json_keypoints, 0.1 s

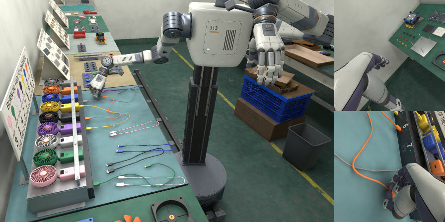R -82 -650 7, -7 -23 -97, 96 -29 0, 0, tips 17 36 107, 19 54 109, 6 43 74, -10 40 66, -22 39 60. L 607 -16 498, 0 0 -100, -100 0 0, 96, tips 15 12 123, 21 -106 124, 4 -106 125, -13 -107 122, -28 -104 102. Base. Camera 1285 -321 791, -84 6 -54, 4 100 5
{"right": {"points": [-73.5, -622.7, 123.5, -91.4, -647.6, 7.1, -72.3, -653.4, 7.1], "thumb": [17.2, 36.4, 106.7], "index": [18.8, 53.7, 108.5], "middle": [6.4, 43.1, 74.3], "ring": [-9.5, 40.1, 65.8], "little": [-21.5, 39.2, 59.6]}, "left": {"points": [607.0, -15.5, 617.7, 548.9, -15.6, 497.7, 664.9, -15.5, 497.6], "thumb": [15.1, 12.0, 123.1], "index": [21.1, -105.7, 124.2], "middle": [4.0, -106.2, 125.3], "ring": [-12.5, -106.9, 121.6], "little": [-28.1, -104.4, 102.2]}, "base": [0.0, 0.0, 0.000]}

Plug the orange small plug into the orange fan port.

{"right": {"points": [-73.5, -622.7, 123.5, -91.4, -647.7, 7.1, -72.2, -653.4, 7.1], "thumb": [17.3, 33.2, 106.6], "index": [19.8, 48.7, 107.5], "middle": [5.8, 43.3, 73.8], "ring": [-9.5, 40.2, 65.8], "little": [-21.3, 38.9, 60.1]}, "left": {"points": [607.0, -15.5, 617.4, 548.9, -15.6, 497.5, 664.9, -15.4, 497.3]}}
